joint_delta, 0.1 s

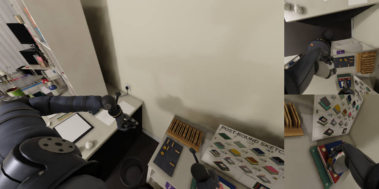R joints 0 17 -33 101 -23 -94 93, 409 -222 63, 0 -1 -100, 50 -87 1, 21, tips 16 28 124, 23 64 126, 6 64 125, -10 43 56, -22 42 51. L joints 30 83 -48 132 83 -59 156, 388 236 305, 33 -81 -49, 19 -45 87, 17, tips 15 -31 125, 24 -62 126, 6 -63 125, -10 -40 66, -21 -39 60. Torso joints 867. Base. Camera 125 42 809, 67 37 -64, 48 -88 0

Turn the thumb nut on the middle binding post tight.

R481614456558574652369502t500500500i500502500m500501500r500499503l500499502 L500499500500499500500499t501499499i500500500m500500500r500500500l500500500
